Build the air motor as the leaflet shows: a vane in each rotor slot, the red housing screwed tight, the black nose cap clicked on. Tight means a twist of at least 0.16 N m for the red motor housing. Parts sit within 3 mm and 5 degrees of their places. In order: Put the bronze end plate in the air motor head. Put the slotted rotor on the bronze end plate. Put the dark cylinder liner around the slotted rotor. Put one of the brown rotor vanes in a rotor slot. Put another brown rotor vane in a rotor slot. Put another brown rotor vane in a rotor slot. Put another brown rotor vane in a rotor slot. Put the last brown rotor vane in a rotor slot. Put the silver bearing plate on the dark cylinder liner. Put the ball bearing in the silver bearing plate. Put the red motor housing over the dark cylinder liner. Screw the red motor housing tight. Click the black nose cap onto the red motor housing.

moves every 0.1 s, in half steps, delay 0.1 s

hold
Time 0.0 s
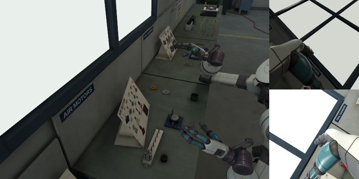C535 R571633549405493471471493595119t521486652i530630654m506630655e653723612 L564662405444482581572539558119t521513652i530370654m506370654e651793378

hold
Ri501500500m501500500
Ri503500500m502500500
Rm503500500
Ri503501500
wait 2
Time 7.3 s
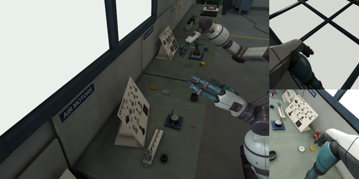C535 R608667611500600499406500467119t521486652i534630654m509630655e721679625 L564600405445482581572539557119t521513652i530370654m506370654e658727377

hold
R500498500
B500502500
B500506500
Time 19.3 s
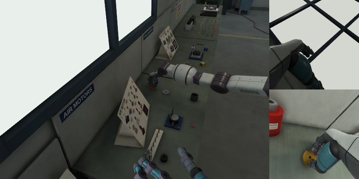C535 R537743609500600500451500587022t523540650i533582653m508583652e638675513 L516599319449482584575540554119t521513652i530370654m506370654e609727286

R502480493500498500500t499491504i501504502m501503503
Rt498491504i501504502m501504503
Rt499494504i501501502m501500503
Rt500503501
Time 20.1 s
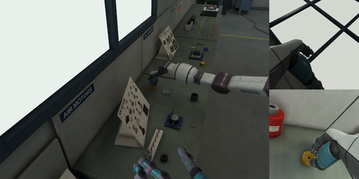C535 R537740608500600500450500587013t522543653i534577655m509575655e640676514 L516600319449482584575539554119t521513652i530370654m506370654e609727286

Rt500505500i500495500m500494500
Rt500505500i500495500m500494500
Rt500505500i500495500m500494500
R502494499t500496500i500501500m500504500
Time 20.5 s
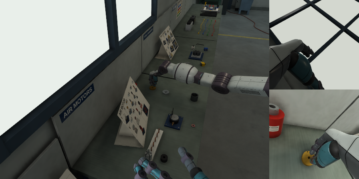C535 R537740608500600500450500587000t522548654i534570655m509567655e640676514 L516600319449482584575539554119t521513652i530370654m506370654e609727286

R505478496500502500500t499491500i500506500m500510500
R507464494t499487500i500510500m500513500
R507460494500504500500t500488500i500511500m500512500
R505470494t500488500i500511500m500511500
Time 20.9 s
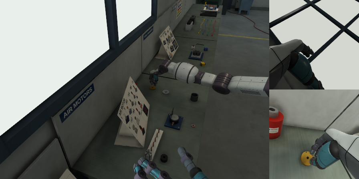C535 R538734607500600500451500587017t521539654i534577655m510577655e643678515 L516599319449482584575540554119t521513652i530370654m506370654e609727286

R503486497t500488500i500511500m500511500
Rt500488500i500511500m500511500
Rt500489500i500511500m500511500
Rt500491500i500509500m500508500
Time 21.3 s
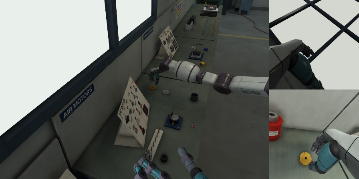C535 R538732607500600500452500588046t521525654i534591655m510591655e644678516 L516600319449482584575539554119t521513652i530370654m506370654e609727286

Ri500505500
hold
hold
R489520505
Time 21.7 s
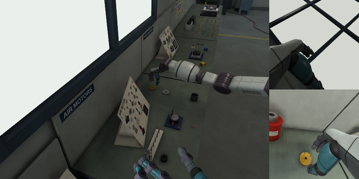C535 R538732607500600500452500588059t521518654i534597655m510597655e644678516 L516600319449482584575539554119t521514652i530370654m506370654e609727286

R481540512
R482548510
R487542506500500500500
R494534502
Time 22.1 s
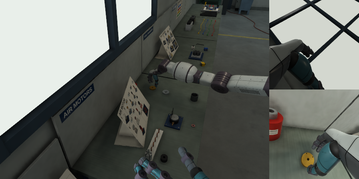C535 R536739608500600500452500588059t521518654i534597655m510597655e636673513 L516600319449482584575539554119t521513652i530370654m506370654e609727286

R498524501
R502514501
hold
hold
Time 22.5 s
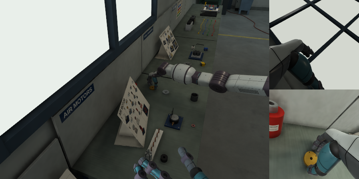C535 R535743608500600500452500588059t521518654i534597655m510597655e635673512 L516599319449482584575539554119t521514652i530370654m506370654e609727286

hold
R500506500
R500514500
R498516501
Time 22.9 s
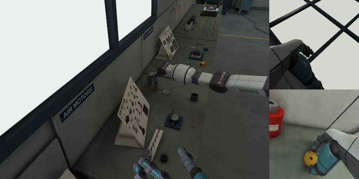C535 R535744608500600500452500588059t521518654i534597655m510597655e634672512 L516600319449482584575539554119t521514652i530370654m506370654e609727286

R498512499
R499508498
R502508499
R500506500
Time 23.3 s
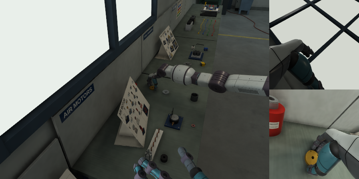C535 R535746608500600500452500588059t521518654i534597655m510597655e633672511 L516600319449482584575539554119t521513652i530370654m506370654e609727286

hold
Rt500501499m499501499
hold
Rt500504500i500498500m500498500
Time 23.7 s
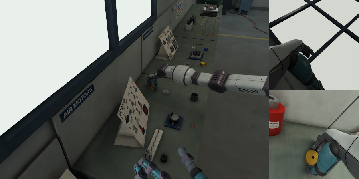C535 R535747608500600500452500588059t521518653i534597655m509598654e632671511 L516600319449482584575539554119t521513652i530370654m506370654e609727286

Rt500505500i500495500m500496500
Rm500496500
Rt500505500i500495500m500495500
Rt501500500i500499500m500495500
Rm500495500
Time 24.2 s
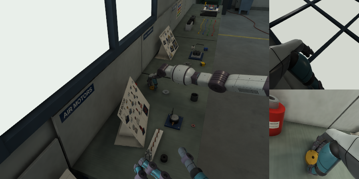C535 R535747608500600500452500588053t521519653i534593655m509592655e632671511 L516600319449482584575539554119t521513652i530370654m506370654e609727286

Rt501506499i500497499m500499499
Rt501517498i499492499m500495498
Rt502526496i499488498m500491497
Rt502527495i499487498m500490497
Rt502527494i499486497m500488497
Ri498485497
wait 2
R501502502
R501500502
hold
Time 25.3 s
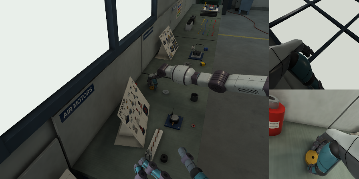C535 R535747608500600500452500588049t521522653i534592654m509591654e633671511 L516600319449482584575539554119t521514652i530370654m506370654e609727286

R500498500
R500496500
R500496500
R500504500t503520496i499487498m499490498
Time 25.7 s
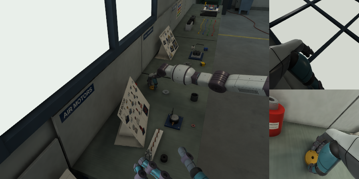C535 R535745609500600500452500588038t520530652i534589654m509587653e633671511 L516599319449482584575540554119t521513652i530370654m506370654e609727286

R500502500
R500500500t503522495
R500500500
R500498500
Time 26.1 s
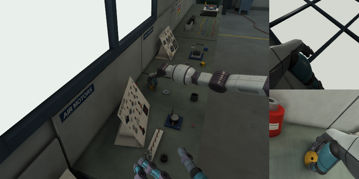C535 R535745608500600500452500588037t520529652i534588655m508586654e634672511 L516600319449482584575539554119t521513652i530370654m506370654e609727286

hold
R500496500
R500494500
R500492500
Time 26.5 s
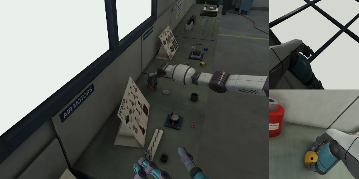C535 R535745608500600500452500588037t520529652i535587655m508585654e634673512 L516599319449482584575539554119t521513652i530370654m506370654e609727286

hold
R500494500
R500494500
R500492500
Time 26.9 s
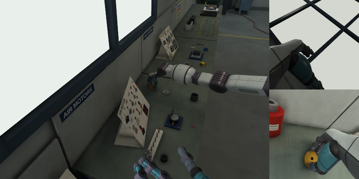C535 R535744608500600500452500588037t520529652i535588655m508585654e635673512 L516599319449482584575540554119t521514652i530370654m506370654e609727286

R500494500
hold
Rt503519495i498489497
Rt503522495i498487497m500491497
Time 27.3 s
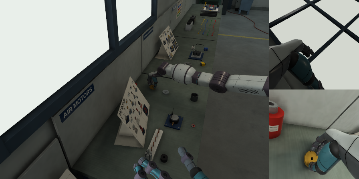C535 R535743609500600500452500588036t520529652i535588655m508585654e635673512 L516599319449482584575539554119t521513652i530370654m506370654e609727286

hold
hold
R500490500
R501480498
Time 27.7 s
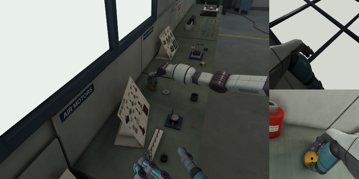C535 R535743608500600500452500588036t520529653i535587654m508584653e635673512 L516600319449482584575539554119t521513652i530370654m506370654e609727286

R503466489500496500500
R509456474499494498500t503520495i498489498m500493498
R515450452498490499500t503521494i498489497m500493497
R519446430498488499500t503522494i498488497m500492497
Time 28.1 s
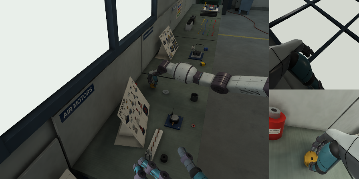C535 R536735605500600500449500586036t520529653i535587655m508584654e644680514 L516600319449482584575539553119t521513652i530370654m506370654e609727286

R523446408496484499500e581554513
R527446394495482497500
R529452387494478495500
R529456385493478496500
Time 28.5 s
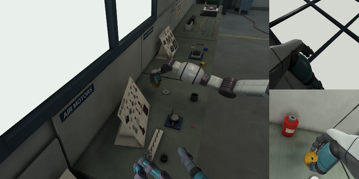C535 R541724586501600499440501580036t520529653i534587654m508584653e660691517 L516599319449482584575540553119t521513652i530370654m506370654e609727286

R528460383493476496500
R529462381493476496500
R530466383493476496500
R530466383493476496500
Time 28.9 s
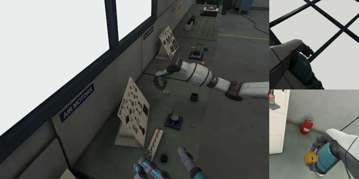C535 R548716562503600498427504569036t520529653i534587654m508584653e672697517 L516600319449482584575539553119t521513652i530370654m506370654e609727286

R529470381494476493500e532510501
R529472379494476493500e527508500
R529476379494476493500
R531480378494476495500
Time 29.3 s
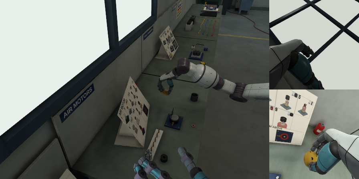C535 R555710537506600496417507555036t520529653i534587654m508584653e678699517 L516599319449482584575540554119t521514652i530370654m506370654e609727286

R531486378494478495500
R529490381494480495500
R524502393496484495500
R521514408496488495500
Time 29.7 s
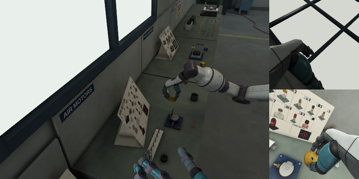C535 R562707513509599496410510542036t520529653i534587654m508584653e681703514 L516600319449482584575539554119t521513652i530370654m506370654e609727286

R515530437497490497500
R509540466497494497500
R503532489
hold
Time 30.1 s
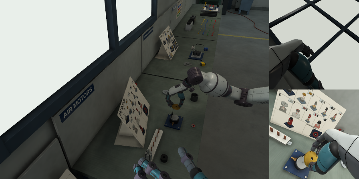C535 R565713502512599496408513537036t520529653i534587654m508584653e684707512 L516600319449482584575539554119t521514652i530370654m506370654e609727286

hold
hold
R501500498
R498502494512500499500
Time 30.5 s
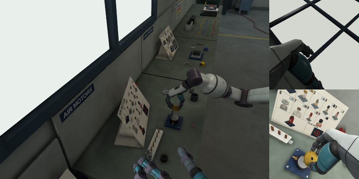C535 R565714502512599495408513537036t520529653i534587654m508584653e684707512 L516600319449482584575539554119t521513652i530370654m506370654e609727286

R495504489524502497500
R495504489522502498500
R496502493
R499502498
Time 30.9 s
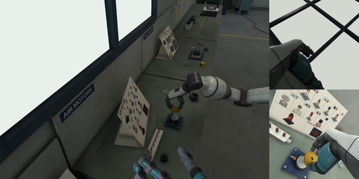C535 R564715500513599508408509539036t520529653i534587654m508584653e682706512 L516600319449482584575539554119t521513652i530370654m506370654e609727286

R502504499500500500500
R502506499
R500504500
R500508500
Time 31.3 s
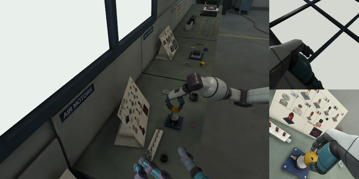C535 R564716500513599508408509539036t520529653i534587654m508584653e682707512 L516599319449482584575540554119t521514652i530370654m506370654e609727286

R500512500
R500498500
hold
hold
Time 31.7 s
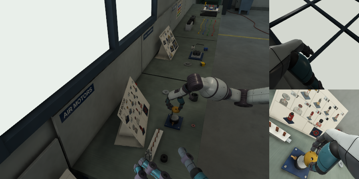C535 R564716500513599508408509539036t520528653i534586654m508584653e682707511 L516600319449482584575539554119t521514652i530370654m506370654e609727286

hold
hold
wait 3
R498500499
R499500498
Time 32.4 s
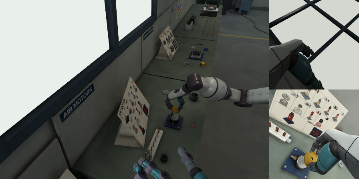C535 R564716500513599508408509539036t520528653i534586654m508584653e682707511 L516600319449482584575539554119t521513652i530370654m506370654e609727286

R501500498
hold
R502500499
R502500501
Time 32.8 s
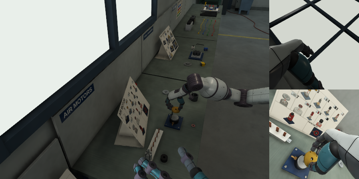C535 R564716500513599508408509539036t520528653i534586654m508584653e682707511 L516600319449482584575539554119t521513652i530370654m506370654e609727286

R503500503
R501500504
R499500504
hold
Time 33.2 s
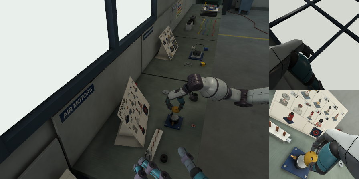C535 R564716501513599508408509539036t520528653i534586654m508584653e683707512 L516600319449482584575539554119t521514652i530370654m506370654e609727286

R496500501
R496500499
hold
R499500496
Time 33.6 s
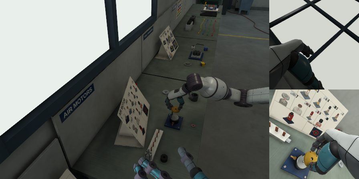C535 R564716501513599508409509539036t520528653i534586654m508584653e682707511 L516600319449482584575539554119t521514652i530370654m506370654e609727286

hold
hold
R501500498
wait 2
R501494498
R501490498
R501490498
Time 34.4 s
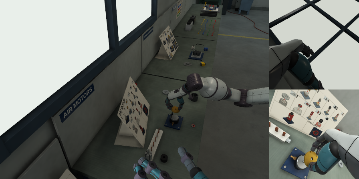C535 R564716501513599508408509539036t520529653i534586654m508584653e682707512 L516600319449482584575539554119t521513652i530370654m506370654e609727286

hold
hold
hold
R499498502500502500500
R499498502501504498500
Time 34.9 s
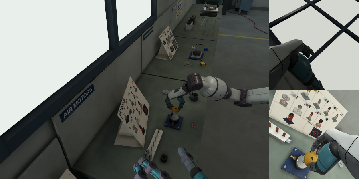C535 R564715501513599508408509539036t520529653i534586654m508584653e682706512 L516600319449482584575539554119t521514652i530370654m506370654e609727286

R499500502501504496500
hold
R498502501
R500504500
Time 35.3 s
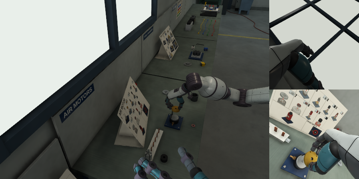C535 R564715501515599508410511541036t520529653i534586654m508584653e680706511 L516600319449482584575539554119t521513652i530370654m506370654e609727286

R500504500
R500504500
R500506500
R500510500
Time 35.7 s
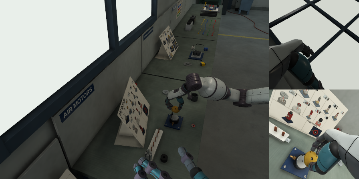C535 R564716501515599508410511541036t520529653i534586654m508584653e681707511 L516600319449482584575539554119t521513652i530370654m506370654e609727286

R500510500
R500510500
R502510499
R502512499
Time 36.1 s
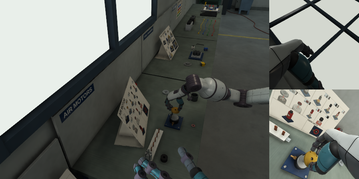C535 R564719501515599508410511541036t520529653i534586654m508584653e682707511 L516600319449482584575539554119t521514652i530370654m506370654e609727286

R500510500
R500510500
R500510500
R500512500
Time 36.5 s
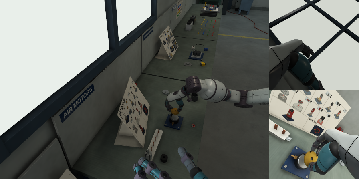C535 R564721501515599508410511541036t520529653i534586654m508584653e683708510 L516600319449482584575539554119t521513652i530370654m506370654e609727286

R500510500
R500510500
R500510500
R502512499
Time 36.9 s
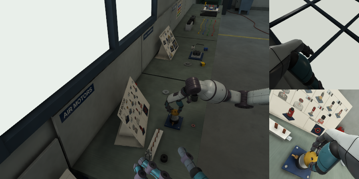C535 R564724501515599508410511541036t520529653i534586654m508584653e683709510 L516600319449482584575539554119t521513652i530370654m506370654e609727286

R502510499
R500510500
R500510500
R500510500
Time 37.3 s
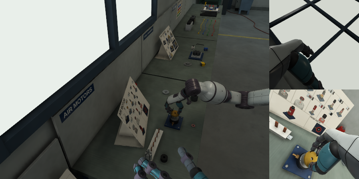C535 R564726501515599508410511541036t520529653i534586654m508584653e684710509 L516600319449482584575539554119t521513652i530370654m506370654e609727286

R500510500
R500510500
R500512500
R500510500
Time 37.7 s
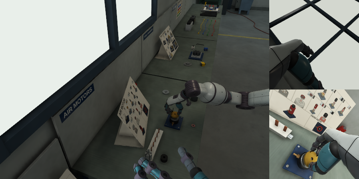C535 R564729501515599508410511541036t520529653i534586654m508584653e685710509 L516600319449482584575539554119t521513652i530370654m506370654e609727286

R500510500
R500510500
R500512500
R500510500
